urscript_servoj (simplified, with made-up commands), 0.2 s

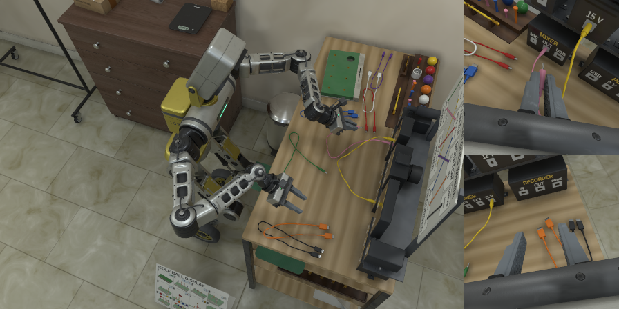R joints 110 66 -107 131 44 -67 -102, 500 -240 1005, 82 -2 -57, -2 -100 0, 45. L joints 86 31 -84 98 32 -93 -93, 601 171 982, 75 34 -57, 40 -91 -1, 8. Torso joints 346. Base. Camera 582 -847 2292, -26 47 -84, 93 37 -7
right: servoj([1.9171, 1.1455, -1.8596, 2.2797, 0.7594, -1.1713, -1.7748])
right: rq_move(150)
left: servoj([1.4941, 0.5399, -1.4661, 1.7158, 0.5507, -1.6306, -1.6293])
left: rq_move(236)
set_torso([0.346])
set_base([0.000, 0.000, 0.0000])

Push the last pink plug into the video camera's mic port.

right: servoj([1.9169, 1.1462, -1.8598, 2.2796, 0.7592, -1.1699, -1.7753])
left: servoj([1.5275, 0.4368, -1.4415, 1.6288, 0.5888, -1.5349, -1.7348])
left: rq_move(255)
set_base([0.000, 0.000, -0.0002])
